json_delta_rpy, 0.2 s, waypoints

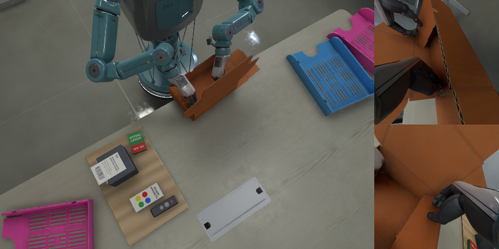R 542 -182 836, 14 1 -99, 99 7 14, 23, tips 17 28 124, 21 67 126, 5 65 122. L 531 17 769, 38 22 -90, -52 85 -1, 0, tips 14 -39 124, 19 -51 125, 2 -52 125. Base. Camera 902 -426 1744, -28 18 -94, 55 84 0

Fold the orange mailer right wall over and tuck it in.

{"right": {"position": {"x": -1.5, "y": -5.4, "z": -17.1}, "rotation": {"roll": -0.3, "pitch": 1.4, "yaw": -0.4}, "grip": 0.28, "thumb": {"thumb_x": -1.6, "thumb_y": -1.7, "thumb_z": 0.4}, "index": {"index_x": 0.0, "index_y": 0.2, "index_z": 0.0}, "middle": {"middle_x": -0.6, "middle_y": 2.4, "middle_z": 3.1}}, "left": {"position": {"x": 1.5, "y": 1.0, "z": -4.3}, "rotation": {"roll": 0.5, "pitch": 0.6, "yaw": 0.1}, "thumb": {"thumb_x": 5.1, "thumb_y": -29.6, "thumb_z": -14.2}, "index": {"index_x": 0.6, "index_y": 17.3, "index_z": -8.8}, "middle": {"middle_x": 2.8, "middle_y": 11.2, "middle_z": -6.0}}, "base": {"forward": 0.0, "left": -0.1, "turn_left": 0.0}}
